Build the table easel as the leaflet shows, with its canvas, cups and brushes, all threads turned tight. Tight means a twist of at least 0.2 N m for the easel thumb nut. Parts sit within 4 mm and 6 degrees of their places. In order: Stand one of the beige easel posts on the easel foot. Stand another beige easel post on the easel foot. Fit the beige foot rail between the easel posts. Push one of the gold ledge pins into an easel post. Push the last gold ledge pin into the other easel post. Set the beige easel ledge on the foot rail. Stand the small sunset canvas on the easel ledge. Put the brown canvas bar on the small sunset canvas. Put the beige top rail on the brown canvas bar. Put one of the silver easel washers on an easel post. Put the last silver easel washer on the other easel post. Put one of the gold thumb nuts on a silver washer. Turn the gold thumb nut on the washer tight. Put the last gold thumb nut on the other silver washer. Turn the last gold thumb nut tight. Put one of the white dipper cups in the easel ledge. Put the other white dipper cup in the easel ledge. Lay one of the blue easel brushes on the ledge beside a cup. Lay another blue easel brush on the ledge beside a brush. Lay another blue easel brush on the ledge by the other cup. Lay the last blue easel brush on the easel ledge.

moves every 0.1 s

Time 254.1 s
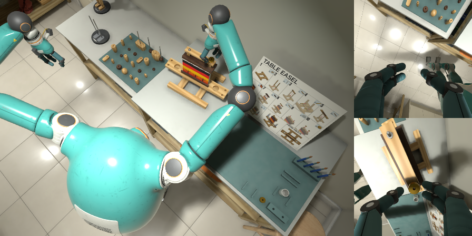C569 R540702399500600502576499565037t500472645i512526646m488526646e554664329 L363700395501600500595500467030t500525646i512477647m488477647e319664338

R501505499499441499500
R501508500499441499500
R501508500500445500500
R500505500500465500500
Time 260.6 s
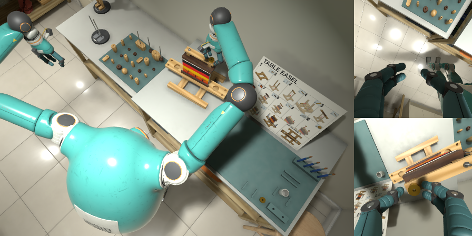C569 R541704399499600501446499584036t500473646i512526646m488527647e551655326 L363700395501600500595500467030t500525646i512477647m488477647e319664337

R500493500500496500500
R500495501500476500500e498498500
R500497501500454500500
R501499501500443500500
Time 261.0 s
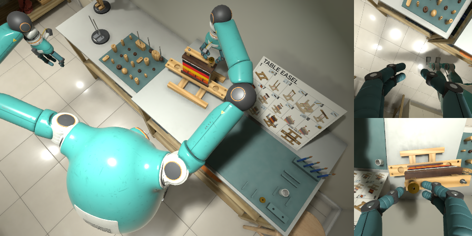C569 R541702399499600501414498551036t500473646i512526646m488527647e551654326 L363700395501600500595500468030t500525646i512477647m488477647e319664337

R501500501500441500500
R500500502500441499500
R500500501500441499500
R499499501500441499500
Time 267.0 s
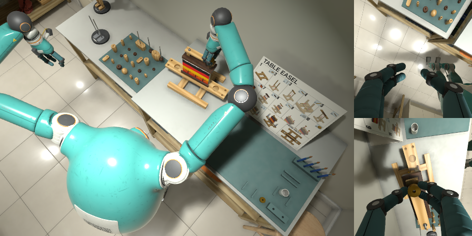C569 R541706400498600501419499441018t500482645i512518646m488518646e554660327 L363700395501600500595500467030t500525646i512477647m488477647e319663337

R501500499500559500500e499493495
R501500498500559500500i500498499
R500500499500559501500t500503499
R500500499500559501500
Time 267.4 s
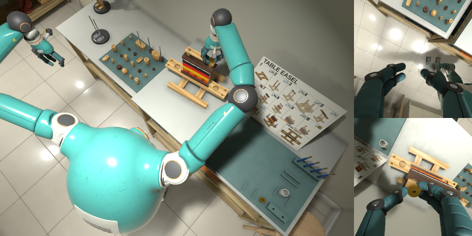C569 R541706399498600501401498513018t500482645i512518646m488518646e553658326 L363700395501600500595500468030t500525646i512477647m488477647e319663337

R499500499500559501500t500504499
R499500498500559501500i500497500e497491497
R499500499500546500500
R500500500500523500500
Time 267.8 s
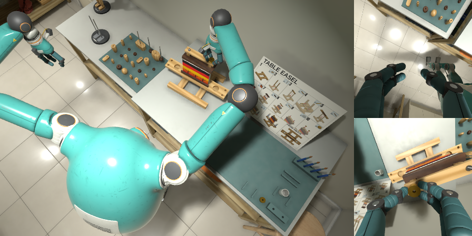C569 R541706399498600502441498580018t500482645i512518646m488518646e552655325 L363700394501600500595500467030t500525646i512477647m488477647e319663337

R500500500t500503499i500498499
Ri500499499m500498500
Rt500502499
Rt500501500i500499500m500499500
Ri500499500m500499500
Rt500499500i500501500m500501499
Rt500498500i500502500m500502500
Rt500496500i500504500m500504500
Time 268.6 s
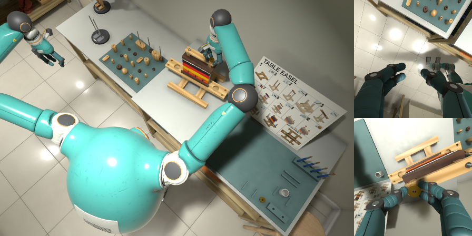C569 R541706399498600502445498584021t500481646i512519646m488520646e552655325 L363700395501600500595500467030t500525646i512477647m488477647e319663337

Rt500494500i500505500m500505500
R500499500t500492500i500507500m500507500
Rt500494500i500505500m500505500
hold
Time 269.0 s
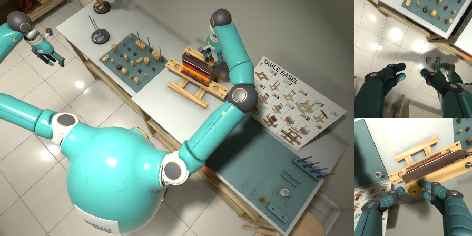C569 R541705399498600502445498584036t500473646i512526646m488526647e552654325 L363700395501600500595500467030t500525646i512477647m488477647e319663337

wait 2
R500499500
R500497500
R500494500
R500493500500495500500
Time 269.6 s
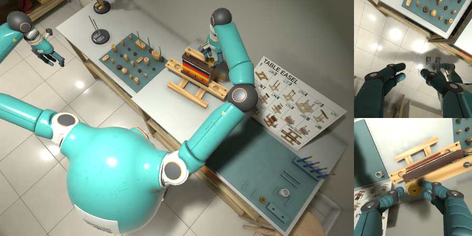C569 R541704399498600502445497584037t500472646i512526646m488526647e552654325 L363700395501600500595500467030t500525646i512477647m488477647e319663337

R501495500500474500500
R501497501500454499500
R501499502500445499500
R500499501500443499500
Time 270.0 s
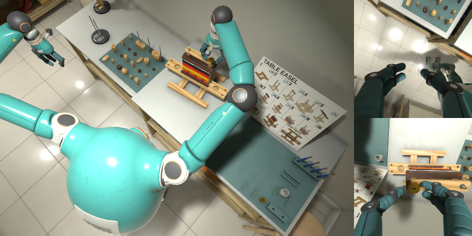C569 R541702399498600502409498541037t500472646i512526646m488526647e552656326 L363700395501600500595500467030t500525646i512477647m488477647e319663337

R500500501500442499500
R500500501500442499500e500503502
R500500501500442499500
R499500502500443500500
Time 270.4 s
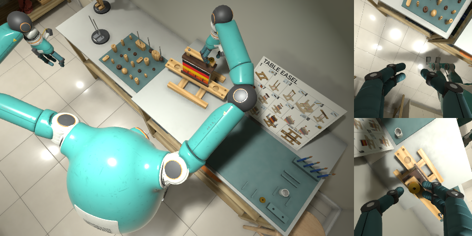C569 R541702399498600502409499457037t500472646i512526646m488526647e553658327 L363700395501600500595500467030t500525646i512477647m488477647e319663337

R499500502499443499500
R499500501500442499500
R498500501500442499500
R499500500500443499500
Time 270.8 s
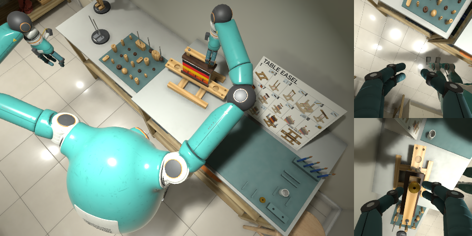C569 R541702400498600501463500407037t500472646i512526646m488526647e553661328 L363700395501600500595500467030t500525646i512477647m488477647e319663337

R499500500500443499500e500501501
R499500500500442499500
R499500500500442499500
R499501499500443499500
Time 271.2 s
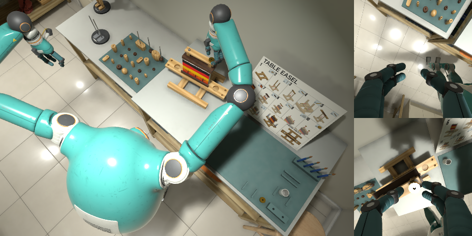C569 R540702400499600501555501416037t500472646i512526646m488526647e553662329 L363700395501600500595500468030t500525646i512477647m488477647e319663337

R499500499500443499500
R499499499500442499500
R499500499500442499500
R500501499500443499500
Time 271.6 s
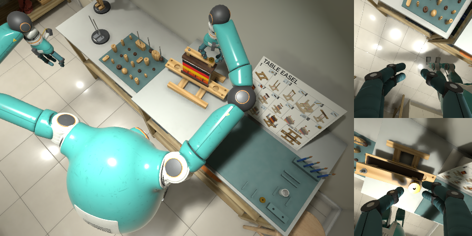C569 R540702400500600502597501476037t500472646i512526646m488526647e554664329 L363700395501600500595500467030t500525646i512477647m488477647e319663337

R500500499500443499500e502501498
R500500499500442499500
R500502499500442499500
R501504499500443499500
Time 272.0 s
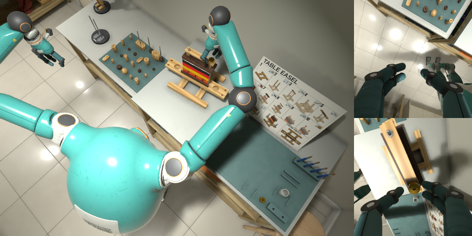C569 R540703399499600503575499566037t500472646i512526646m488526647e555666329 L363700395501600500595500467030t500525646i512477647m488477647e319664337

R501508499499443499500
R501508500499448499500
R500505500500468500500
hold
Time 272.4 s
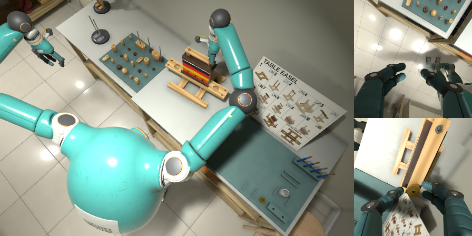C569 R540705399499600502516498599037t500472646i512526646m488526647e557669329 L363700395501600500595500467030t500525646i512477647m488477647e319664337

hold
R500500500500500500500t500501500m500499500
Rt500506500i500496500m500495500
hold
Rt500506500i500496500m500495500
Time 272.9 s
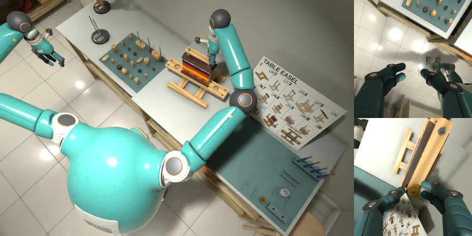C569 R540705399498600502514498599030t500476646i512524646m488523647e557669329 L363700395501600500595500468030t500525646i512477647m488477647e319663337

Rt500505500i500496500m500495500
Ri500496500m500495500
Ri500496500
Rt500504498i500498499m500497499
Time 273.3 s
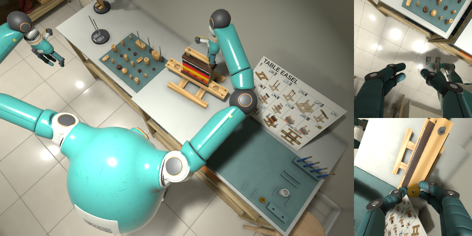C569 R540705399498600502514498599021t500481646i512519646m488519647e557669329 L363700395501600500595500467030t500525646i512477647m488477647e319663337

Rt500508497i500496499m500495498
Rt500505498i500499499m500497498
Rt500504499i500499500m500497499
R500500501500514500500m500496499
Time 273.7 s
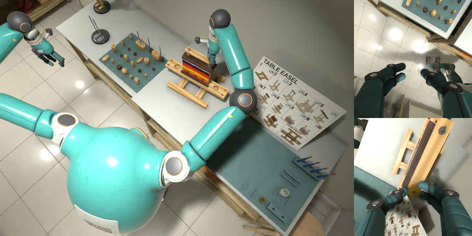C569 R540706399498600502517498599019t500483645i512518646m488519646e557669329 L363700395501600500595500467030t500525646i512477647m488477647e319664337

R499500501500537500500t500504499i500498500m500495499e497494501
R499500501500551500500t500505498i500497499m500494498
R499500501500555500500
R500500502500555501500t500505499m500495499
